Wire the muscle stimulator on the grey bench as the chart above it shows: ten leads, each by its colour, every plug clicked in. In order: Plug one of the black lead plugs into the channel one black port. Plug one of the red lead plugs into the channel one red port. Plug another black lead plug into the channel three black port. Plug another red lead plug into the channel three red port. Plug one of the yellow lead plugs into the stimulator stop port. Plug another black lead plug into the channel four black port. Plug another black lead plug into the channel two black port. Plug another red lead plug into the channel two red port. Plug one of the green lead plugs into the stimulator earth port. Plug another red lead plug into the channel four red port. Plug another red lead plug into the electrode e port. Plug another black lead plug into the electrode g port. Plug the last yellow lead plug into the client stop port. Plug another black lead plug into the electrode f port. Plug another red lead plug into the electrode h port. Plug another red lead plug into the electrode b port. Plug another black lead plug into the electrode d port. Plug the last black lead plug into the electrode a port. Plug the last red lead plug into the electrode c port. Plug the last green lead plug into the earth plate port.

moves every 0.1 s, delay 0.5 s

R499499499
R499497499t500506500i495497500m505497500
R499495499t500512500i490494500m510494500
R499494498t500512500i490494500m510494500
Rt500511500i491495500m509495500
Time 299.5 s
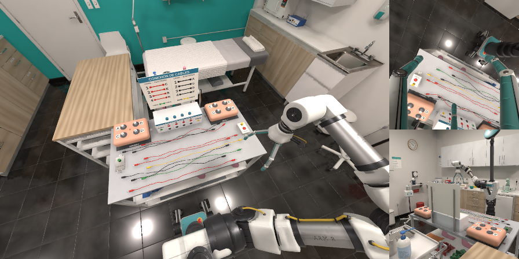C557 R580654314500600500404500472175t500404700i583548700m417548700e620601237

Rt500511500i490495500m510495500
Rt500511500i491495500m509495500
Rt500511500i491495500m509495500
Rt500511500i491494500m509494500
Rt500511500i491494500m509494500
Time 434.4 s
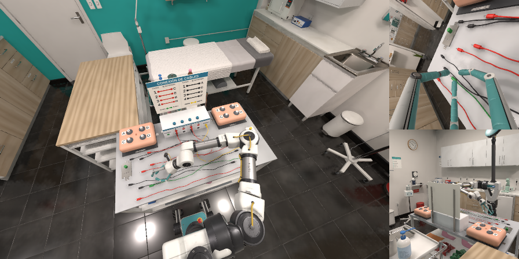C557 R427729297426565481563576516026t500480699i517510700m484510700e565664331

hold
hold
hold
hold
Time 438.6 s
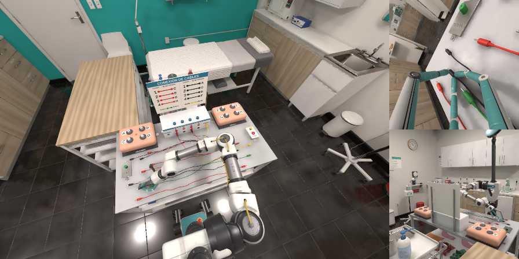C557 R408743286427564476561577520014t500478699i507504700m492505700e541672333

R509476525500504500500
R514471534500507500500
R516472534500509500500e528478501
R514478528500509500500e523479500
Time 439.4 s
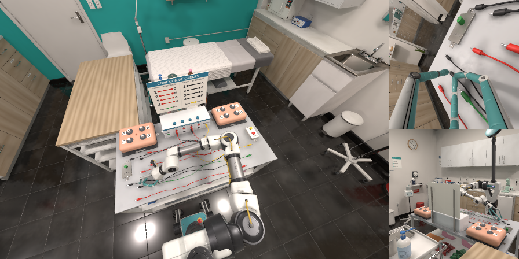C557 R411735295426564479562577517011t500478699i504504699m495505699e549667333

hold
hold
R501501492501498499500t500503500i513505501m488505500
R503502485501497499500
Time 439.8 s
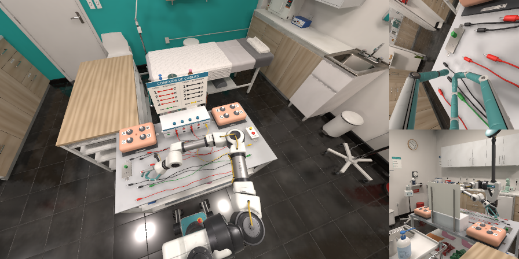C557 R414731301425564484563577513011t500478699i504504699m495505699e552662333

R505507476500495500500
R506511471500493500500
R506513473500493500500
R504511479
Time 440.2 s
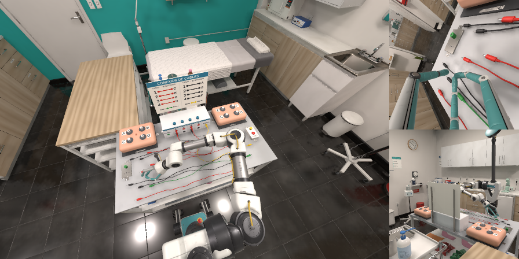C557 R414731301425564484563577513012t500478699i505505699m494505699e552662333

R502507487500497500500
hold
hold
hold
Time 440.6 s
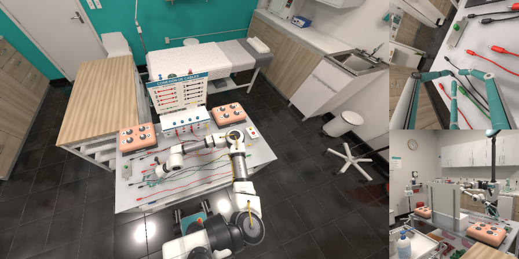C557 R416734293426564479562577517026t500481699i517510700m483510700e552665333

hold
Rt500497500i495498500m504498500
hold
Ri495497500m504498500
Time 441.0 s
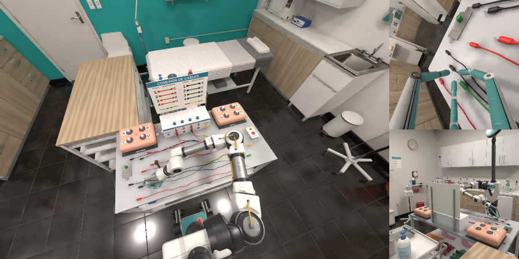C557 R417736290427564477561577519026t500481699i517510700m483510700e552666333

Rm503498500
hold
hold
hold
hold
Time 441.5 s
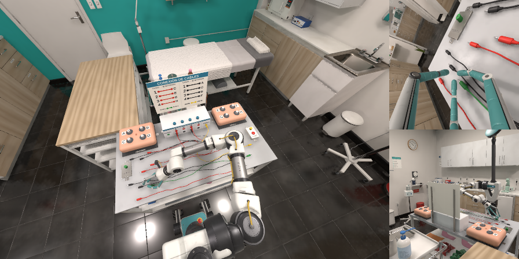C557 R417736290427564477561577519022t500478699i512507700m487508700e552666333

hold
R495501497
R490503496
R482507493
R477509492
R477510492
R480511493
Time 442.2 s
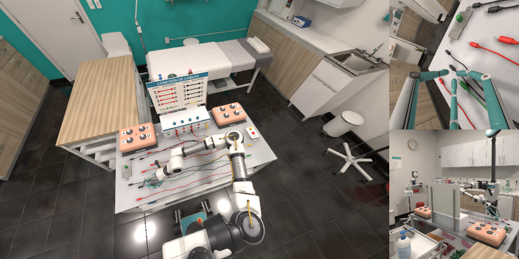C557 R417736290427564477561577519020t500478699i511506700m489506699e551666333

R486511494
R492510496
R496508497
R498506498
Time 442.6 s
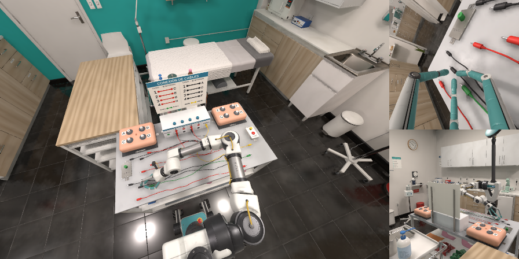C557 R411739288427564477561577519020t500478699i511506700m489506699e544668333

R499504499
hold
hold
Ri501501499
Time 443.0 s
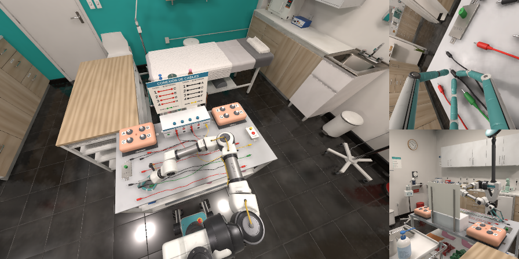C557 R407742287427564477561577519020t500478699i511506700m489506699e541671333

Ri501502499m500501500
hold
Ri497499501m504500501
hold
Rm504500501
Ri497499501m505500500
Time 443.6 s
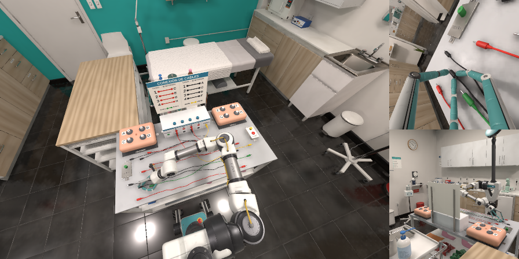C557 R407743287427564477561577519020t500478699i511506699m489506699e540671333

Rm506499499
Ri496499500m507499498
Ri493499499m508498497
Ri491499497
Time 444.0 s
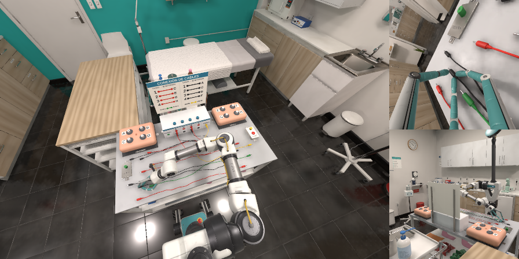C557 R407743287427564477561577519016t500478699i510505700m491505700e540671333

Rm507498497
Ri491500497
hold
Rm508498497
